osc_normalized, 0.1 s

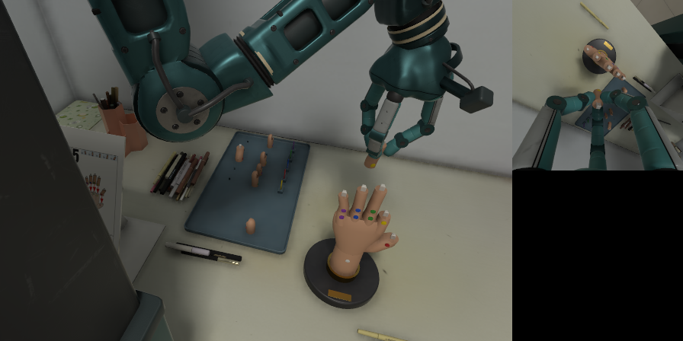R 248 -294 271, -7 6 -100, -15 99 7, 10, tips 0 -13 151, 12 7 151, -12 7 152. Base. Camera -163 -214 553, 72 19 -67, 28 -96 3

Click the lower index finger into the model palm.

[-0.056, -0.047, 0.006, 0.011, 0.012, -0.088, 0.86, 0.000, 0.000, 0.000, 0.000, 0.000, 0.000, 0.000, 0.000, 0.000, 0.000, 0.000, 0.000]
